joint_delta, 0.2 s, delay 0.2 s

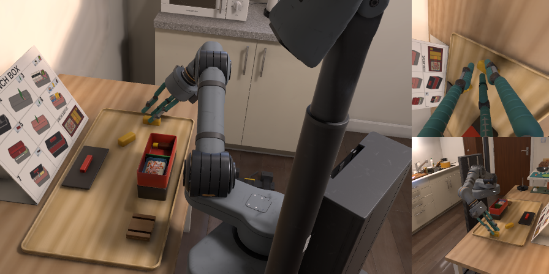R joints -13 62 56 63 22 76 84, 681 -214 866, 51 37 -78, 18 -93 -32, 31. Torso joints 666. Base. Camera -215 601 1672, 50 -63 -59, -75 -66 7

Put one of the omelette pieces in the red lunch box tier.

R503497484502492512506497 B500500500
